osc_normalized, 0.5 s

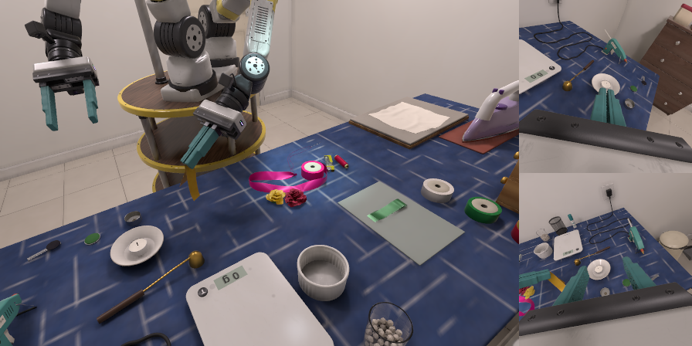R 57 -617 258, 48 -68 -56, -82 -57 0, 65. L 282 -580 153, -37 -79 -48, -93 36 12, 2. Camera 582 -1030 469, -25 78 -57, 96 25 -7

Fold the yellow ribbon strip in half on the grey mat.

[0.000, 0.000, 0.000, 0.000, 0.000, 0.000, -0.18, 0.585, 0.051, 0.020, -0.011, 0.198, 0.524, 0.91]
